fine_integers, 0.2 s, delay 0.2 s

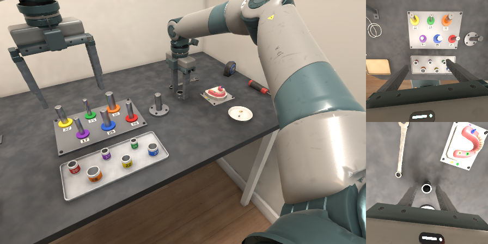R 709 -520 33, 0 0 -100, -100 0 0, 60. L 642 -120 222, 0 0 -100, 0 -100 0, 128. Camera 122 -56 498, 59 -48 -64, -63 -78 0
70923,-51969,3280,-22166,22244,24,6004,64184,-11996,22187,-31397,-28,21,12800

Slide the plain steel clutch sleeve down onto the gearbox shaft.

70906,-51954,3245,-22165,22233,16,2430,64208,-12019,22160,-31406,-27,12,12800
